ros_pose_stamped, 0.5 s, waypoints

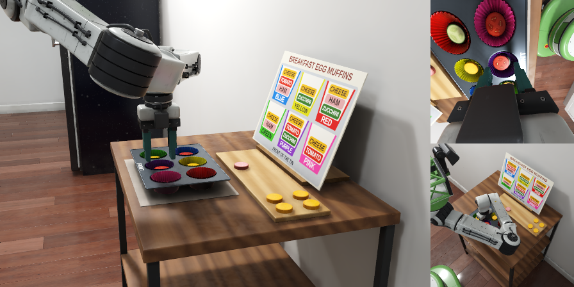R 580 57 62, 0 0 -100, -96 -28 0, 49. Base. Camera 699 -1043 442, 1 95 -31, 100 -1 0
pose: {position: {x: 0.5799, y: 0.0575, z: 0.0616}, orientation: {x: 0.799, y: -0.602, z: 0.001, w: 0.001}}
gripper: {position: 0.0493}
base: {forward: 0.0000, left: 0.0000, turn_left: 0.000}

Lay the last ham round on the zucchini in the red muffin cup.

pose: {position: {x: 0.7515, y: 0.0910, z: 0.0772}, orientation: {x: 0.799, y: -0.602, z: 0.001, w: 0.001}}
gripper: {position: 0.0485}
base: {forward: 0.0001, left: 0.0001, turn_left: 0.000}
